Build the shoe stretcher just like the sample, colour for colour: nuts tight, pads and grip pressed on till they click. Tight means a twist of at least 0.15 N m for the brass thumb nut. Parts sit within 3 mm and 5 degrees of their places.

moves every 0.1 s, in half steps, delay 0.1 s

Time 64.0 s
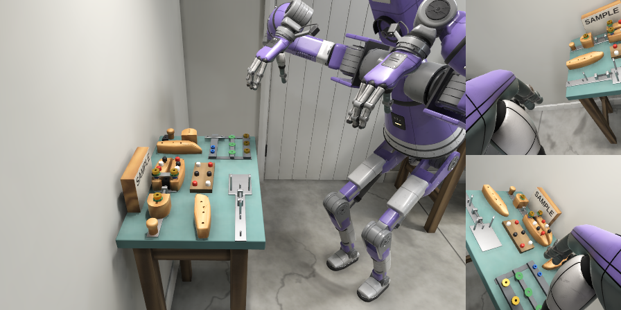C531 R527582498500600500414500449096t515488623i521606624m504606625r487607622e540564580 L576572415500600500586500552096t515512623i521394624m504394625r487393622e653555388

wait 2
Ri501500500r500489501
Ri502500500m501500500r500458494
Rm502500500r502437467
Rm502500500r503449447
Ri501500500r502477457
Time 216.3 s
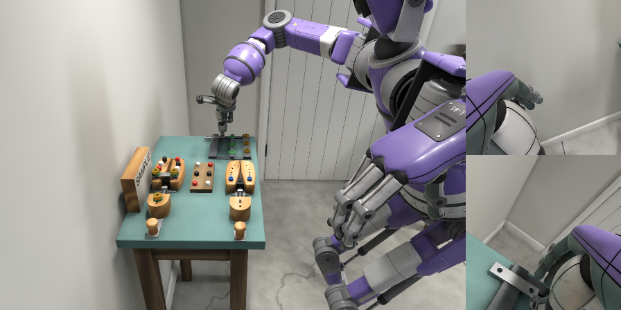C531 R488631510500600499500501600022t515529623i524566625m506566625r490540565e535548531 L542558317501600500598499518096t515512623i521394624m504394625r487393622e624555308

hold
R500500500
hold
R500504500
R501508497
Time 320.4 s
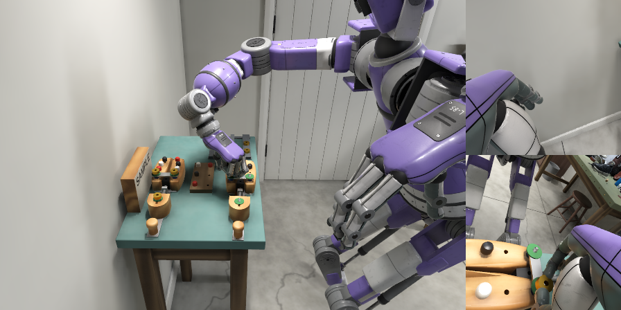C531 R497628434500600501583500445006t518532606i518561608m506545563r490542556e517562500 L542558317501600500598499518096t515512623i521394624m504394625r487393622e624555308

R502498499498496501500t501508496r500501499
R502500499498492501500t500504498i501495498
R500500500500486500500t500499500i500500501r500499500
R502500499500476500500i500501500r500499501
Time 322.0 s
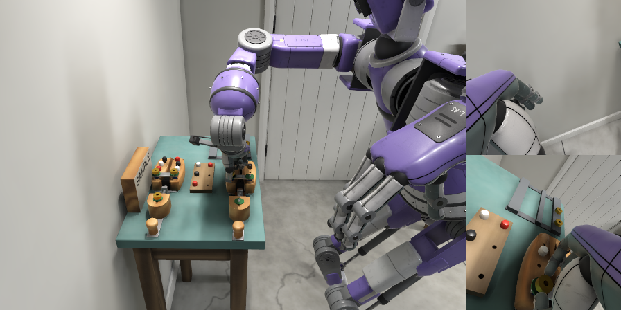C531 R498628435500600499502501600013t517527607i517567607m506543573r490540565e512550474 L542558317501600500598499518096t515512623i521394624m504394625r487393622e624555308

R500500504500394500500
R499500503500394500500
R498500501500394500500
R496500502500394500500e508476562
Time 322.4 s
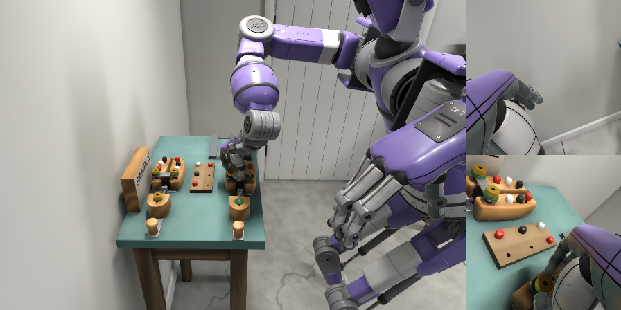C531 R498628435500600500430500571013t517527607i517567607m506544574r490540566e513543482 L542558317501600500598499517096t515512623i521394624m504394625r487393622e624555308

R496500502500394500500
R496498502498392501500
R496498502498394501500
R497500499499394498500e534512607
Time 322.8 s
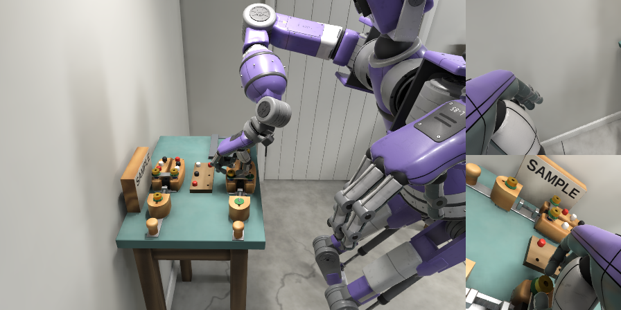C531 R497628435500600500400500500013t517527607i517567607m506544574r490540566e517538498 L542558317501600500598499517096t515512623i521394624m504394625r487393622e624555308

R497500499499394498500e541540617
R494502500498396501500e543536597
R494502500498398501500
R498502496497404499500
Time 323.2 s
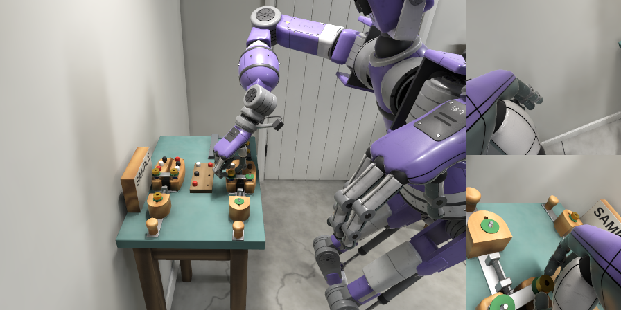C531 R497628435500600502429501429013t517527607i517567607m506544574r490540566e525541516 L542558317501600500598499517096t515512623i521394624m504394625r487393622e624555308

R494496496496436500500
R491494499496474500500
R494498502499496498500
hold
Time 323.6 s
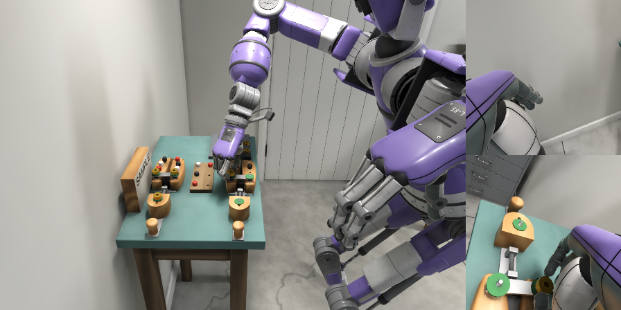C531 R497628435500600500453500412013t517527607i517567607m506544574r490540566e524532511 L542558317501600500598499518096t515512623i521394624m504394625r487393622e624555308

Rt500501500i500499500
Rt500505500i500495500
R500502500
R501502502500502500500i500495500e502514510
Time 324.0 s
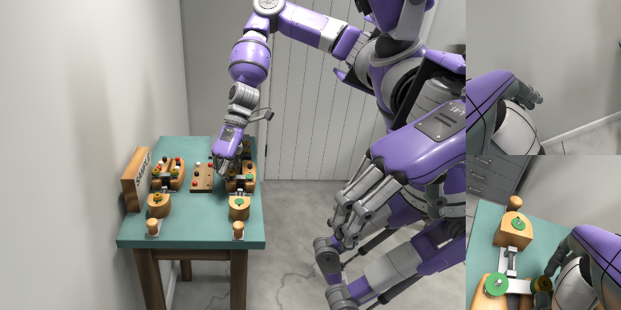C531 R497628435500600500453500412008t517530607i518563608m506544574r490540566e524532511 L542558317501600500598499518096t515512623i521394624m504394625r487393622e624555308

R500500500500504500500t500498500i500495500e504524520
R500500500500506500500t500499499i500499499e504524520
R502502499500512500500t501503497i501496497m500500498r500500498e503524518
R503502501500528500500t501509496i502492495m500500497r500500497
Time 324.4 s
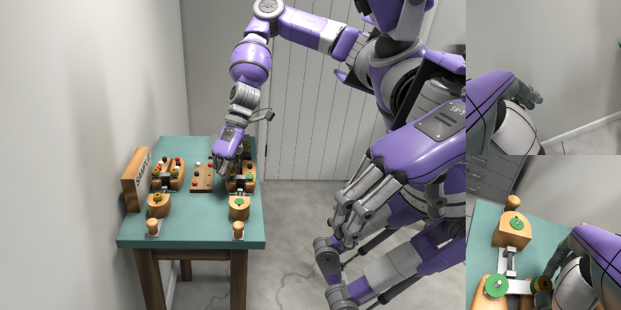C531 R497628435500600500448500415008t517530606i518562607m506544574r490540566e525537515 L542558317501600500598499518096t515512623i521394624m504394625r487393622e624555308

R503500501500550500500t501510496i502490495m500500497
R503500501500576500500t501509497i501489496m500500497r500500497e497564508
R502500499500598500500t502509497i502489496m500500497r500500497 Le500500500
R499500498499608503500m500500497e466546451
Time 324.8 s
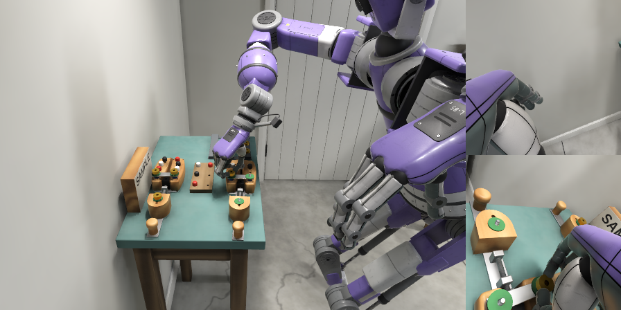C531 R497628435501600501413501451005t517532606i518560607m506544570r490540562e524549516 L542558317501600500598499518096t515512623i521394624m504394625r487393622e624554308

R502500499501612502500i502490495m500500497r500500497e457534425
R501500497501612502500m500500497e457524408
R501500497501614502500t502510495m500500497r500501497
R501500497502610499500e472526408
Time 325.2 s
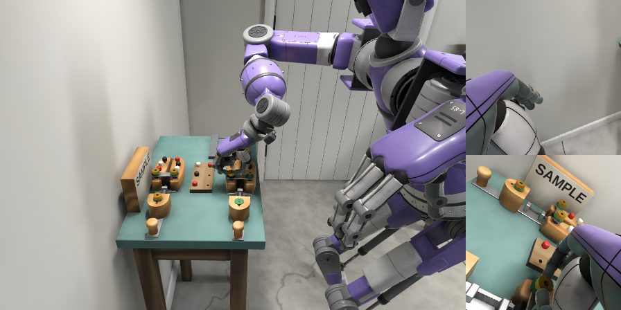C531 R497628435500600499405500531005t517532606i518560608m506544566r490540558e516556499 L542558317501600500598499518096t515512623i521394624m504394625r487393622e624555308

R501502497502610499500m500501497r500501498e476494402
R499500498502610499500e483478407
R499500498502612499500e490478420
R499500498502614499500r500502499e495478431
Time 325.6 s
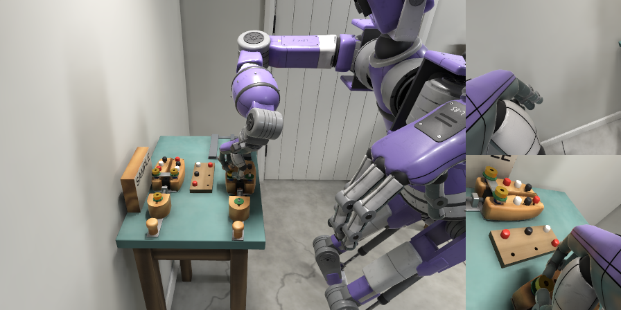C531 R498628435500600499456501590006t517532606i518560608m506545563r490541557e513554482 L542558317501600500598499518096t515512623i521394624m504394625r487393622e624555308

R499500498502612499500e498490449
R499500498502614499500e500498463
R497500499502614499500
R497500499500612500500
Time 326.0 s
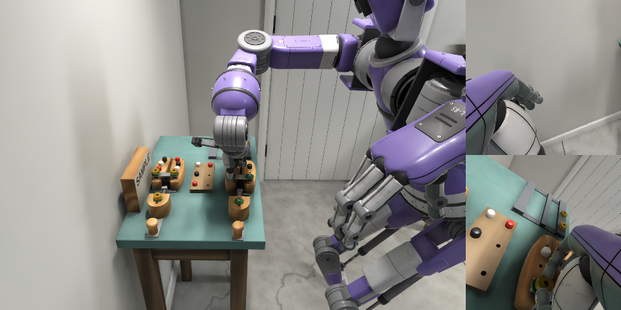C531 R498628434500600500537500593006t517532606i518560608m506545563r490543556e512554473 L542558317501600500598499518096t515512623i521394624m504394625r487393622e624555308

R497500499500610500500
R498500501500610500500
R498500501500612500500e503510544
R498500501498612501500
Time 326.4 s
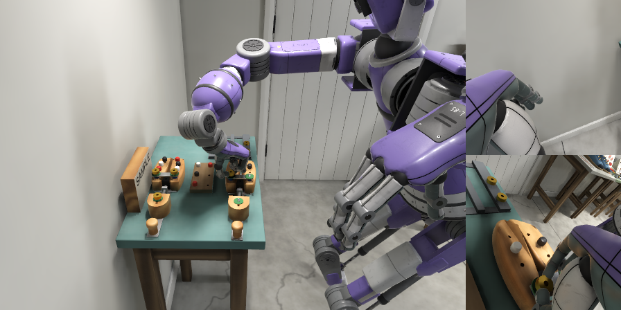C531 R498628434499600501593500538006t517532606i518560608m506545563r490543556e512558479 L542558317501600500598499518096t515512623i521394624m504394625r487393622e624555308

R497500499497612499500
R497500499497612499500e515518587
R499500498500612500500
R499498498499580498500
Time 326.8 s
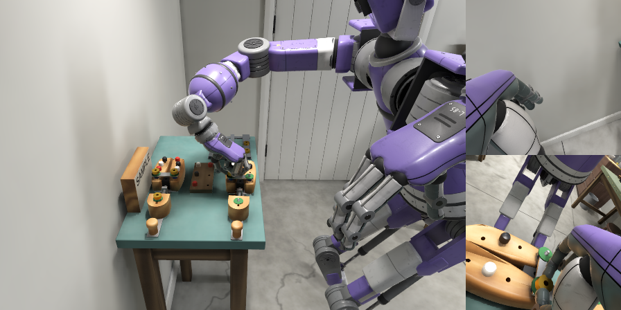C531 R497628434499600501591501459006t518532606i518560608m506545563r490543556e515561496 L542558317501600500598499518096t515512623i521394624m504394625r487393622e624555308

R499498498497536499500
hold
R501498497
Rt501508496i502491495
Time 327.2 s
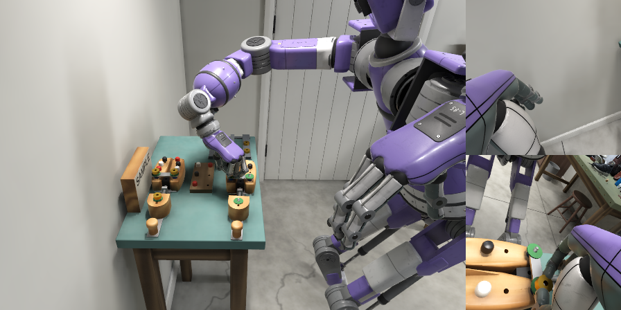C531 R497628434500600500584500445006t518532606i518560608m506545563r490543556e517561500 L542558317501600500598499518096t515512623i521394624m504394625r487393622e624555308

R502498499498498501500t500504498i500496498
R500500500500496500500t500499500i499500500
R500500500500488500500i500501500
R500500500500480500500t500498500i500501500
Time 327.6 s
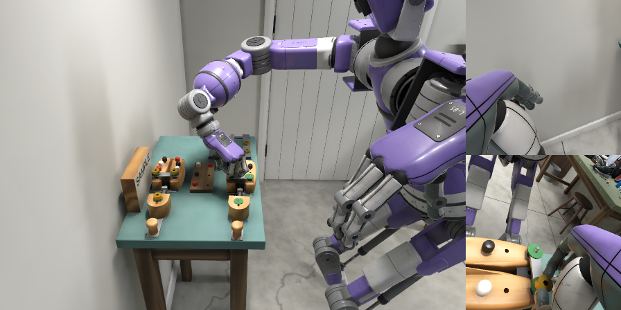C531 R497628434500600500586500449008t518531607i518562608m506545563r490543556e516561499 L542558317501600500598499518096t515512623i521394624m504394625r487393622e624555308

R500500500500460500500t500497500i500502499
R502500499500438500500t500496499i500503499
R503500497501418502500i500503500
R504500498501400502500t500499500i500503500m500500501r500499501
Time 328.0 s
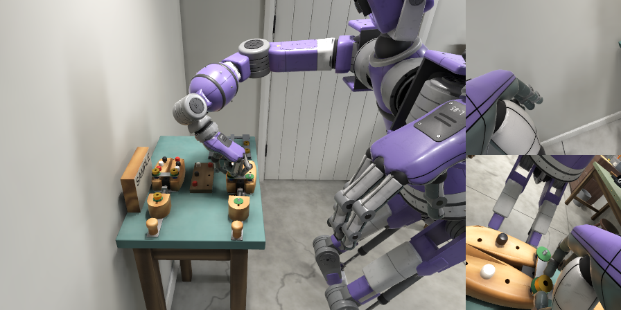C531 R498628434500600499599500489013t518527606i518565607m506545563r490543556e514561489 L542558317501600500598499518096t515512623i521394624m504394625r487393622e624555308

R503500501501394502500m500499505r500498505
R503500503502392499500m500498507r500499505
R502500504503394501500m500499507r500499505e496478454
R501500502501392502500t499500500m500500506r500499505
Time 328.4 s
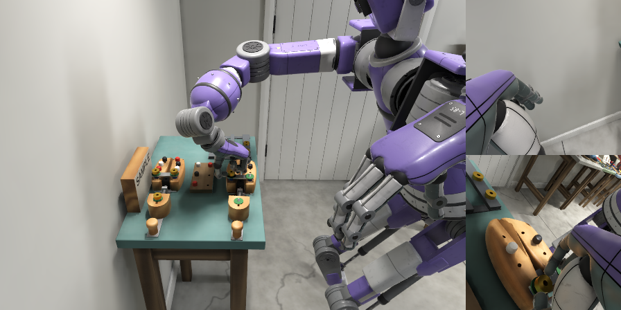C531 R498628434500600499577500563013t518527606i518567608m506543570r490542561e512558477 L542558317501600500598499518096t515512623i521394624m504394625r487393622e624555308

R502500504501394502500r500499505
R502500504503392501500m500500503
R500500504502392499500
R499500503500394500500m500500501e502460514
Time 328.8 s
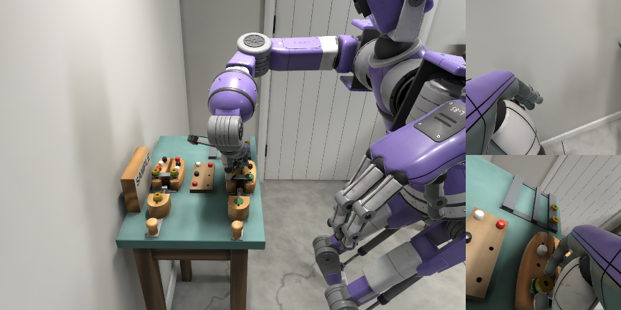C531 R498628435500600500509500600013t517527606i518567608m506543574r490540566e512553475 L542558317501600500598499518096t515512623i521394624m504394625r487393622e623555308

R499500503500392500500
R499500503500392500500
R499500503500390500500
R497500503500394500500e508482566
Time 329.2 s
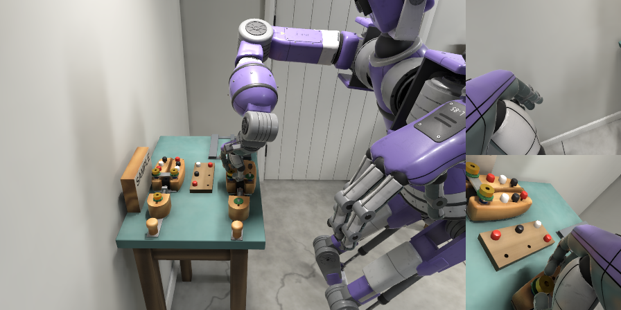C531 R498628435500600500435500576013t517527606i518567608m506543574r490541566e513545481 L542558317501600500598499517096t515512623i521394624m504394625r487393622e624555308

R496500502500392500500
R496500502500394500500
R496498500498392501500
R497498499497394499500e534492596
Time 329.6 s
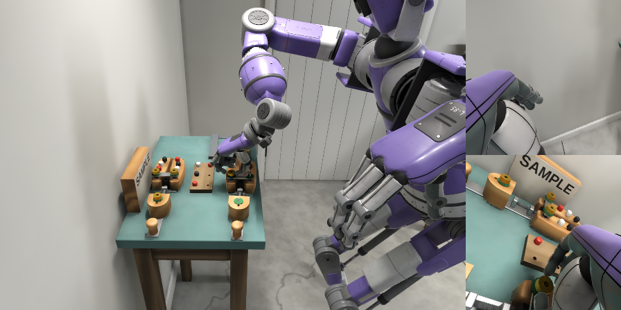C531 R497628436500600501400500506013t517527606i518567608m506543574r490541566e517540498 L542558317501600500598499518096t515512623i521394624m504394625r487393622e624555308

R497500499499394498500e542522610 Le500498500
R494500502499392498500e544528601
R494500500498396501500
R497502497497400499500
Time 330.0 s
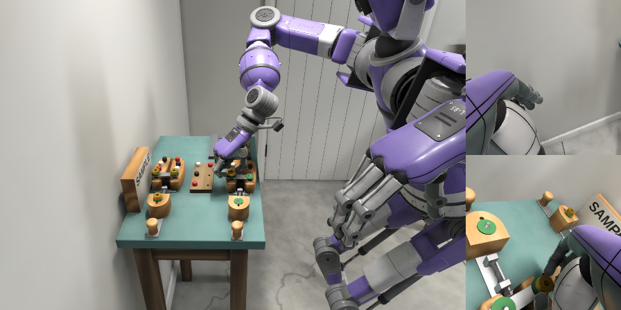C531 R497628435500600502425501434013t517527606i518567608m506543574r490541566e524542515 L542558317501600500598499518096t515512623i521394624m504394625r487393622e624555308

R497498497497422499500e499420461
R493496499496462500500
hold
R496500502
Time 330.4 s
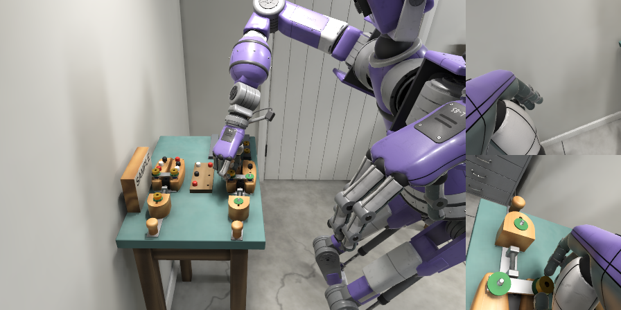C531 R497628435500600500453500412013t517527606i518567608m506543574r490541566e524531511 L542558317501600500598499518096t515512623i521394624m504394625r487393622e623555308

hold
Rt500505500i500495500
hold
R500500500500502500500i500495500e501508508
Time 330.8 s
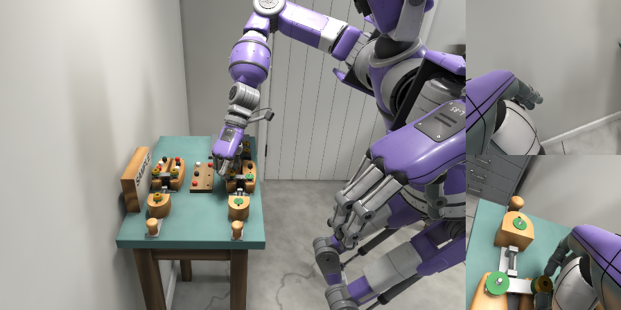C531 R497628435500600500452500412009t517530607i518563608m506543574r490541566e524531511 L542558317501600500598499518096t515512623i521394624m504394625r487393622e623555308

Rt500498500i500495500e503518516
R500500500500506500500i500498500
R500502500500510500500t501502498i501497498m500500499
R503502501500522500500t501507497i501494496m500500497r500500497e506548530
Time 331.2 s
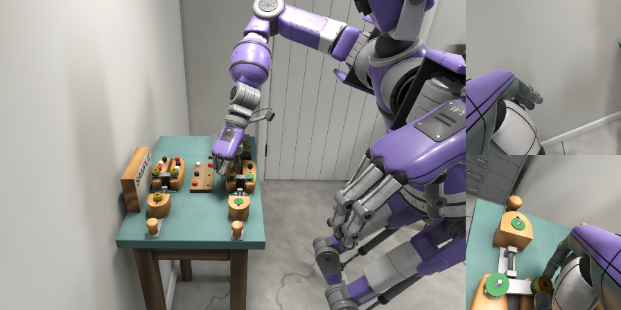C531 R497628435500600500449500414008t517529606i518561608m506543574r490541566e525536514 L542558317501600500598499518096t515512623i521394624m504394625r487393622e624555308

R503502501500544500500t501511496i502491495
R503500501500568500500m500500497r500500497
R502500499500590500500t502510496i502490495m500500497r500500497e486560487
R502500499500604500500m500500497
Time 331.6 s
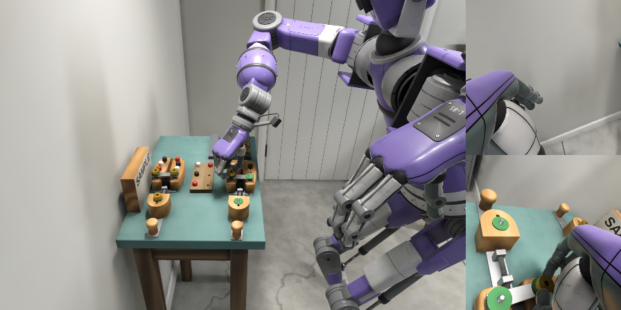C531 R497628435501600500416501446005t517532606i519560607m507543570r490541562e525549517 L542558317501600500598499518096t515512623i521394624m504394625r487393622e624555308

R502498499501612502500m500500497r500500497e459536428
R499498498501614502500i502490496m500500497r500500497e455524408
R499500498501612502500
R501500497503612501500m500500497r500501498e468528403
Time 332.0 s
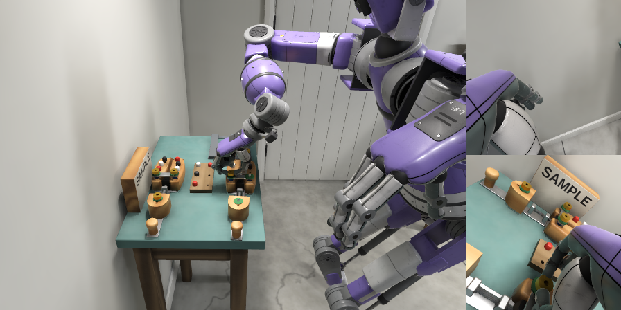C531 R497628436501600499403501525005t517532606i520560607m507543567r490541558e517556501 L542558317501600500598499518096t515512623i521394624m504394625r487393622e623555308

R501500497502610499500e473494401
R500500496503610501500e480478400
R499498498503612501500i500489495m500501498r500501499e487478412
R499500498502614499500e493480427
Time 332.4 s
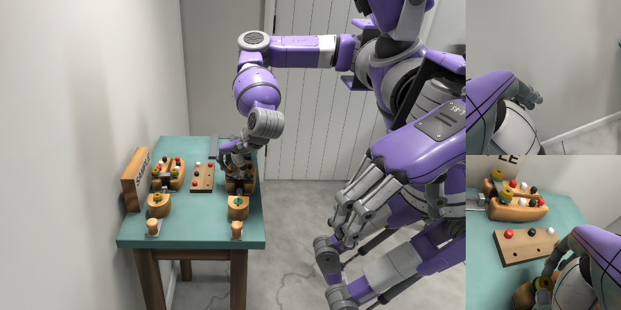C531 R498628435500600499451501587005t517532606i519560608m507544564r490542557e513554482 L542558317501600500598499518096t515512623i521394624m504394625r487393622e623555308

R499500498502612499500e498482442
R499498498502614499500e500496459
R499500498500612500500
R499500498500610500500
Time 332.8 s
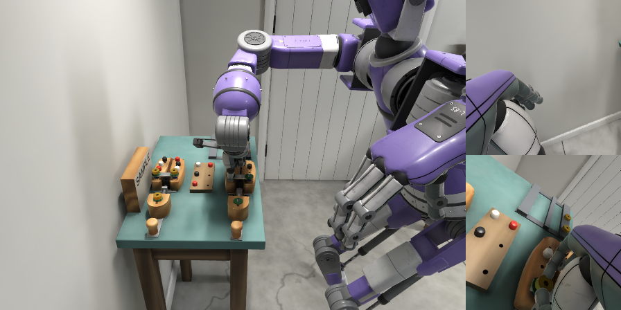C531 R498628435500600500530500595005t518532606i518560608m507544563r490542557e512554474 L542558317501600500598499518096t515512623i521394624m504394625r487393622e624555308

R499500498500610500500
R498500501500612500500
R498500501500610500500
R500500500500612500500e502510551
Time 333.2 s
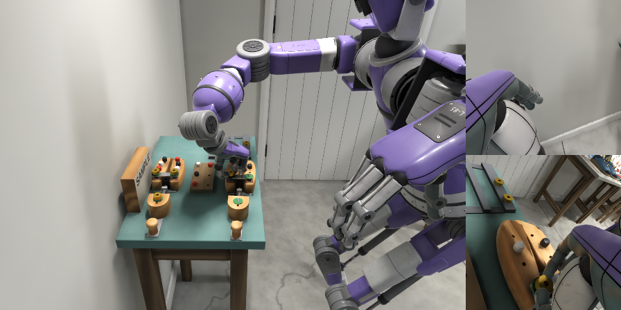C531 R498628434500600500590500544005t518532606i518560608m507544563r490542557e513560479 L542558317501600500598499518096t515512623i521394624m504394625r487393622e624555308

R499500498500614500500
R497500499498612501500
R497500499497614499500
R499498498497592499500
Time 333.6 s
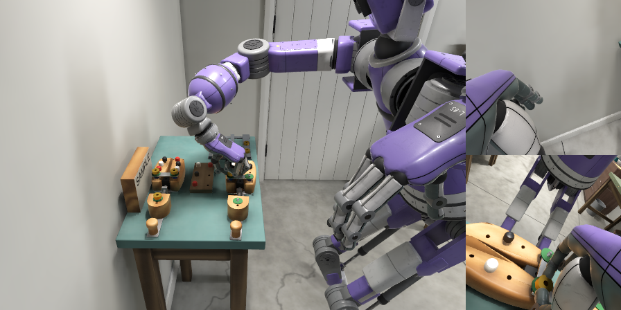C531 R497628434500600501594501465005t518532606i518560608m507544563r490542557e515561494 L542558317501600500598499518096t515512623i521394624m504394625r487393622e623555308

R499498498497550499500
R501498497498516501500
hold
hold
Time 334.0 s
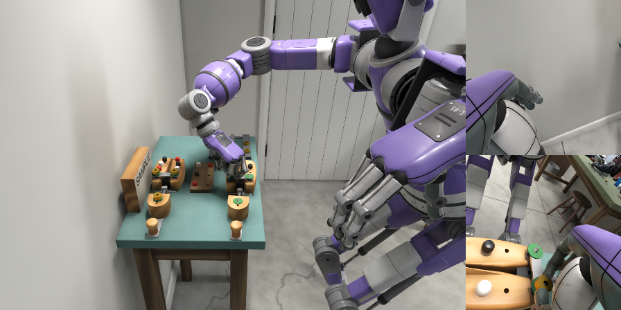C531 R497628434500600500584500445006t518532606i518560608m507544563r490542557e517561500 L542558317501600500598499518096t515512623i521394624m504394625r487393622e623555308

R500498500500498500500t500508496i502491495m500501500r500501499
R500498500500494500500t500503498i501496498
R500498500500486500500t500499500i500499500m500499500r500499500
R500498500500476500500i500501500m500499500r500499501
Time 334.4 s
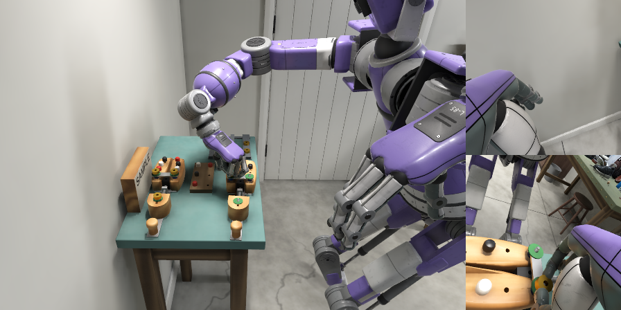C531 R497628434500600500586500449007t518531607i518561608m507545563r490543556e516561499 L542558317501600500598499518096t515512623i521394624m504394625r487393622e623555308

R502500499500454500500t500498500i500501499
R502500499500430500500t500498499i500502499
R502500499501410502500t499495500i499503499
R502500499501396502500i499503500
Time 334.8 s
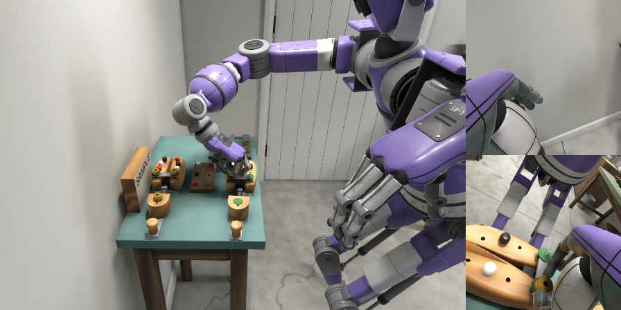C531 R497628434500600499600500494011t518528606i518564608m507544563r490542557e514561488 L542558317501600500598499518096t515512623i521394624m504394625r487393622e623555308

R503500501503390501500t499498500
R503500501503392501500t500501500i500502500m500499505r500499504
R503500503503390501500i500501500m500500506r500499505
R503500503501390502500t500501500m500501507r500499505e498460468
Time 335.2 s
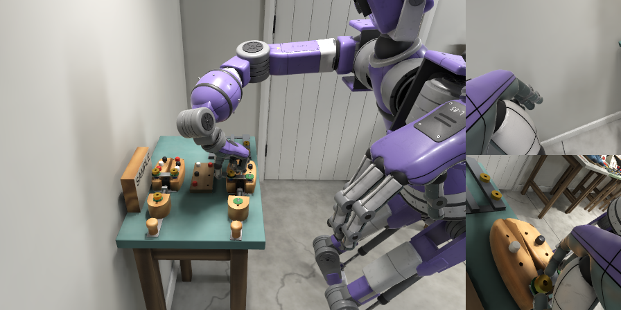C531 R498628434500600499574500567013t518527607i517567608m507543567r490541560e512559476 L542558317501600500598499518096t515512623i521394624m504394625r487393622e623555308

R502500504500390500500m500500506r500499505e499450477
R500500504502394499500m500500505r500499504
R500500504502394499500
R500500504500394500500r500500502
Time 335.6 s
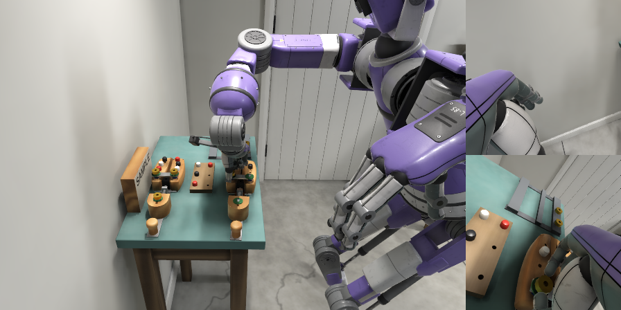C531 R498628435501600500503500600013t518527607i517567608m507544573r490540565e512550474 L542558317501600500598499518096t515512623i521394624m504394625r487393622e623555308

R499500503500392500500
R499500503500392500500
R499500503500394500500e506472552
R496500502498394501500e510480570
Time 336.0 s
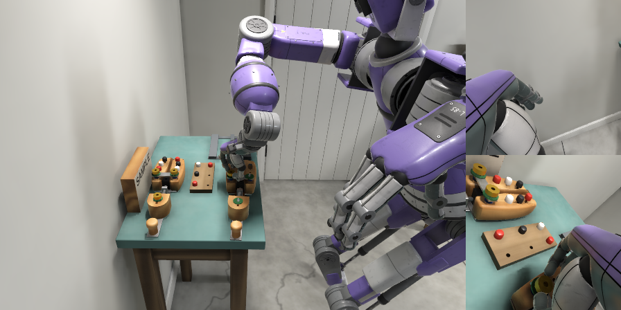C531 R498628436500600501430500572013t518527607i517567608m507544574r490540566e513543482 L542558317501600500598499518096t515512623i521394624m504394625r487393622e624555308

R496500502498394501500
R496500502500392500500
R496498500500392500500
R496498500497394499500e537510608
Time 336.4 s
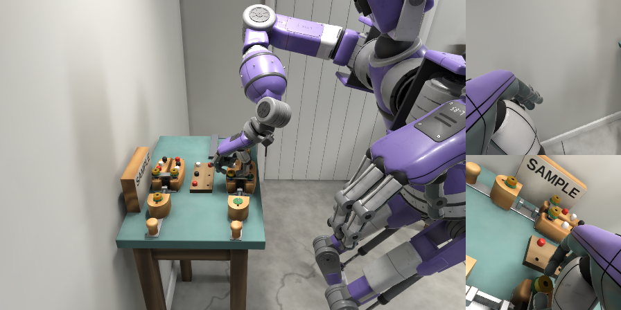C531 R497628436500600501400500499013t518527607i517567608m507544574r490540566e517538498 L542558317501600500598499518096t515512623i521394624m504394625r487393622e623555308

R497500499497394499500e542536617
R494502502498396501500e543534592
R496500500497400499500
R498500496497404499500
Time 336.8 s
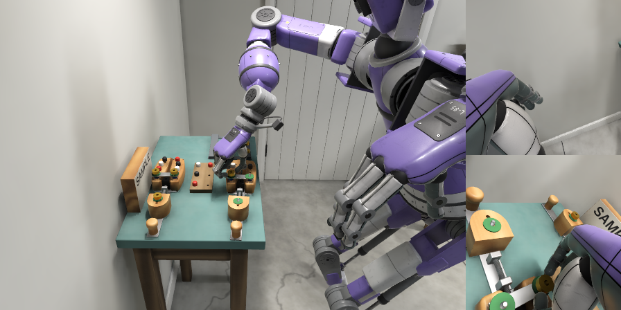C531 R497628436500600501429501430013t518527607i517567608m507544574r490540566e525541516 L542558317501600500598499517096t515512623i521394624m504394625r487393622e623555308

R494496496497432499500
R491496499498472501500
hold
hold
